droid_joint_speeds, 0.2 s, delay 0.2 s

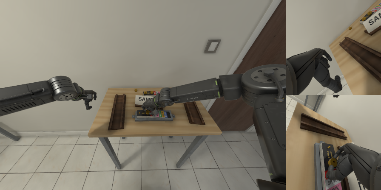R joints 109 29 -128 103 -101 25 -146, 530 -42 39, 0 -1 -100, 66 76 0, 12, tips 15 22 90, 15 56 92, 6 36 62, -8 33 55, -18 32 50. L joints 116 66 -116 118 66 -61 60, 520 263 133, 0 0 -100, -100 0 0, 33, tips 13 -8 91, 13 -70 93, 6 -37 62, -9 -34 56, -18 -32 49. Torso joints 676. Base. Camera 139 -1 507, 77 -2 -64, -2 -100 0

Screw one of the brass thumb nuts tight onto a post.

[-0.16, 0.05, 0.27, 0.23, -1.15, 0.66, 1.73, 1.00, 0.000, 0.010, -0.003, 0.002, -0.008, -0.001, 0.000, 0.000, -0.005, 0.000, -0.001, -0.010, 0.002, 0.000, -0.005, 0.00, 0.00, 0.00, 0.00, -0.01, 0.00, 0.00, 0.59, 0.000, 0.000, 0.000, 0.000, 0.000, 0.000, 0.000, 0.000, 0.000, 0.000, 0.000, 0.000, 0.000, 0.000, 0.000, 0.002, 0.000, 0.000, 0.00]
